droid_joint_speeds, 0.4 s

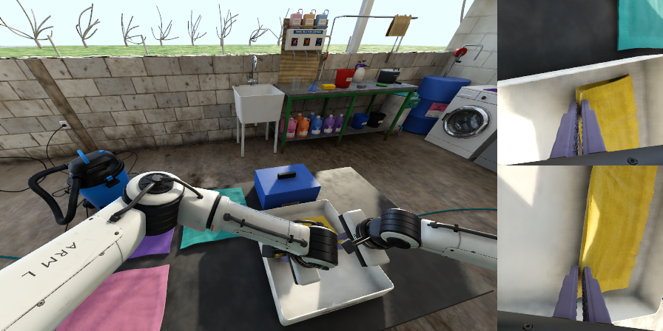R joints 63 70 -90 120 52 -58 -42, 442 -288 29, 36 8 -93, 91 20 37, 8. L joints 80 -12 -108 85 61 -83 27, 404 -111 29, 36 8 -93, 91 19 37, 6. Torso joints 392. Base. Head 0 37. Camera 157 0 574, 80 0 -61, 0 -100 0

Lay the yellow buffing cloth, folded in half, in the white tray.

[0.00, 0.05, 0.01, 0.06, -0.01, -0.01, 0.01, 0.74, 0.01, -0.01, 0.01, 0.04, 0.00, -0.04, 0.04, 0.74, 0.000, 0.000, 0.000, 0.000, 0.00, 0.00]
